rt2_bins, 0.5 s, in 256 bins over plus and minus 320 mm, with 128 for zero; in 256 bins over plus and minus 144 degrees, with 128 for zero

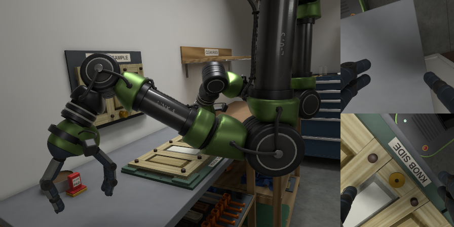R 337 -11 57, 0 0 -100, -82 58 0, 115, tips 0 -67 147, 12 65 149, -12 65 148. L 390 440 92, 0 0 -100, 36 93 0, 74, tips 0 46 146, 12 -45 147, -12 -45 146. Base. Camera 3 678 320, 56 -81 -19, -83 -55 -9

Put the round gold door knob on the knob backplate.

0 130 120 134 128 128 128 20 128 131 128 128 124 128 128 124 128 128 128 128 128 128 128 105 128 128 128 128 128 128 128 128 128 128 128 128
